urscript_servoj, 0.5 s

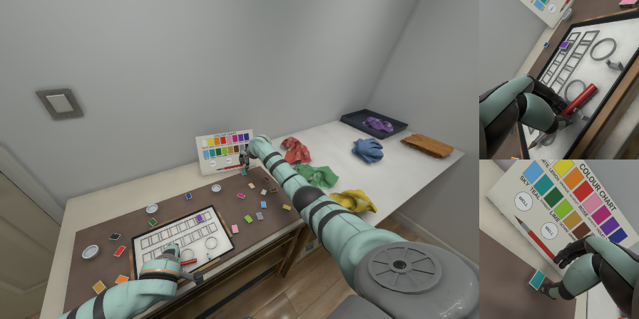R joints 47 35 -6 53 50 -70 24, 654 -404 78, 0 0 -100, 99 -13 0, 37, tips 13 15 104, 18 64 105, 4 64 105. L joints 47 24 -71 112 45 -108 108, 386 -4 37, 1 4 -100, -98 21 0, 8, tips 13 -29 104, 18 -49 105, 3 -49 105. Torso joints 286. Base. Camera 114 -45 627, 67 -41 -62, -49 -87 4
servoj([0.8210, 0.6027, -0.0990, 0.9211, 0.8753, -1.2214, 0.4254]) # right
rq_move(138) # right
set_thumb([0.013, 0.015, 0.104]) # right
set_index([0.018, 0.064, 0.105]) # right
set_middle([0.004, 0.064, 0.105]) # right
servoj([0.8183, 0.4262, -1.2350, 1.9549, 0.7886, -1.8808, 1.8832]) # left
rq_move(231) # left
set_thumb([0.013, -0.029, 0.104]) # left
set_index([0.018, -0.049, 0.105]) # left
set_middle([0.003, -0.049, 0.105]) # left
set_torso([0.286])
set_base([0.000, 0.000, 0.0000])

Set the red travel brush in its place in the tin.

rq_move(139) # right
set_thumb([0.013, 0.015, 0.105]) # right
servoj([0.8772, 0.3019, -1.0843, 1.8761, 1.1955, -2.1757, 2.0192]) # left
rq_move(255) # left
set_thumb([0.015, -0.043, 0.099]) # left
set_index([0.017, -0.037, 0.101]) # left
set_middle([0.004, -0.043, 0.103]) # left
set_base([0.000, 0.000, -0.0003])
